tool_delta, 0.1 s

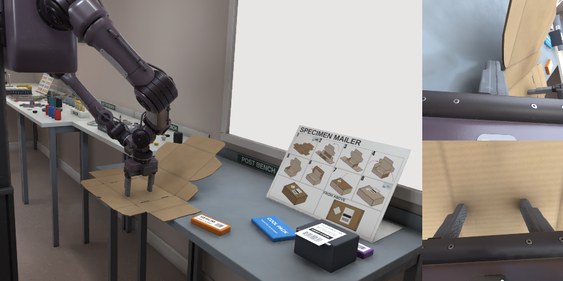R -233 489 1304, -9 99 11, 76 0 65, 80. L -236 446 1582, 80 47 -38, 11 -72 -68, 0. Base. Camera 505, 1 22 98, 100 -6 0

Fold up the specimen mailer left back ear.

R498499513500501501499 L489482486510495515500 B500500500
